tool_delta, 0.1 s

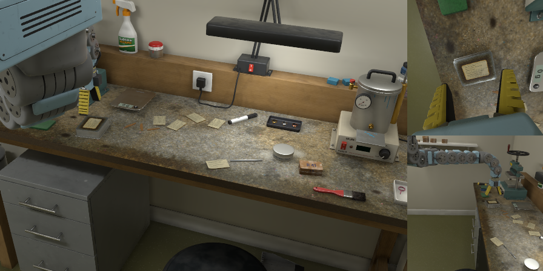R -383 731 1409, 0 100 0, 16 0 99, 92. Base. Camera 824, 2 51 86, 100 -4 0

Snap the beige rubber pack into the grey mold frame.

R499500498501500500500 B500500500
